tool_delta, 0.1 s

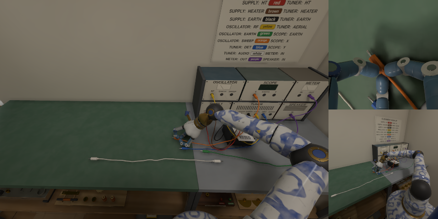R 78 614 509, -55 83 9, 82 56 -13, 8, tips 0 -15 131, 11 5 133, -9 4 132. Base. Head 1 39. Camera 620, 0 63 78, 100 0 0

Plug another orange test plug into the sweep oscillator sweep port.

R499501503500499500492t500503500i492497496m507497496 B500500500 E500500
